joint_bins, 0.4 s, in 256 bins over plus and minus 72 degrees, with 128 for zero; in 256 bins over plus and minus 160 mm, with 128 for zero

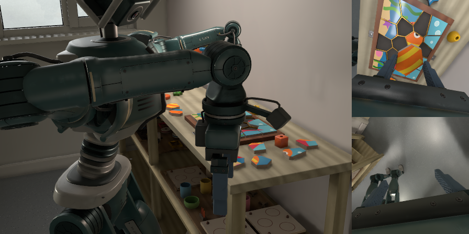R joints -9 109 20 113 -68 92 -152, 357 -394 260, 0 0 -100, 0 -100 0, 110. L joints 121 103 -106 98 -95 104 -56, 298 581 181, 1 1 -100, 78 63 1, 61. Torso joints 433. Base. Camera 411 -993 597, -20 92 -33, 98 20 -3

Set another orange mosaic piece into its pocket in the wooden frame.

128 128 128 128 128 128 128 255 120 123 106 129 129 98 79 134 128 128 128 128
